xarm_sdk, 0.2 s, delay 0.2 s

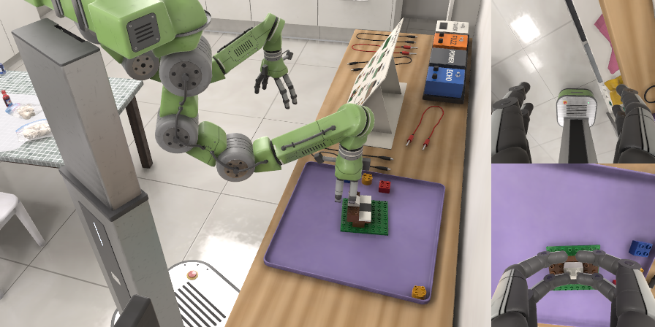R 368 -428 83, -3 4 -100, 81 58 0, 10, tips 18 -14 130, 18 11 130, -18 12 131, -18 -12 130. L 580 51 107, 0 0 -100, 0 -100 0, 126, tips 18 74 147, 18 -74 147, -18 -74 147, -18 74 147. Base. Camera -465 -1054 1068, 48 60 -64, 73 -67 -9
right.set_servo_cartesian([368.2, -427.8, 82.6, -179.9, -2.9, 125.7])
right.set_gripper_position(67)
right.move_thumb(18.4, -14.5, 130.4)
right.move_index(18.4, 11.4, 130.4)
right.move_middle(-18.4, 12.1, 130.6)
right.move_ring(-18.4, -11.9, 130.3)
left.set_servo_cartesian([580.2, 51.1, 107.2, -179.9, 0.1, 0.0])
left.set_gripper_position(850)
left.move_thumb(18.4, 74.0, 146.6)
left.move_index(18.4, -74.1, 146.5)
left.move_middle(-18.4, -74.1, 146.5)
left.move_ring(-18.4, 74.1, 146.5)
base.move(0.0, 0.0, 0.0)

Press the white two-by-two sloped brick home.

right.set_servo_cartesian([369.6, -428.7, 68.1, -179.9, -2.8, 125.7])
right.set_gripper_position(0)
right.move_thumb(18.4, -8.2, 130.4)
right.move_index(18.4, 5.0, 130.5)
right.move_middle(-18.4, 4.8, 130.7)
right.move_ring(-18.4, -4.8, 130.7)
left.set_servo_cartesian([579.8, 51.5, 107.4, -180.0, 0.1, 0.0])
